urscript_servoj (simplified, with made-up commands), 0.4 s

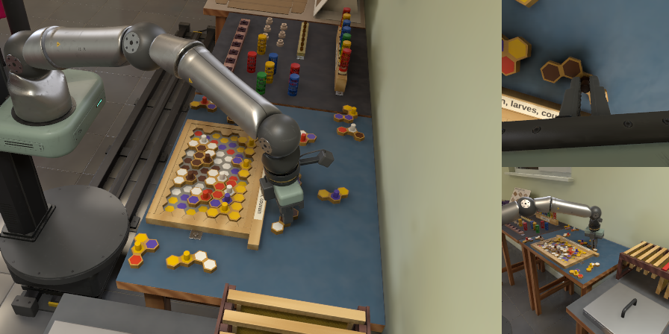R joints 14 66 -34 40 41 75 -61, 722 -291 27, 16 7 -98, 39 -92 0, 11. Torso joints 348. Base. Camera 700 -995 779, -7 74 -67, 99 14 6
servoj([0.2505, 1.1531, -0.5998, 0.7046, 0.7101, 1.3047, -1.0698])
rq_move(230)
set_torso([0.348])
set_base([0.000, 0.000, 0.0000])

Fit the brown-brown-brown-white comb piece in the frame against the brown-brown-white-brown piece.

servoj([0.1777, 1.0395, -0.6594, 0.8575, 0.7133, 1.2790, -0.9381])
rq_move(255)
set_torso([0.349])
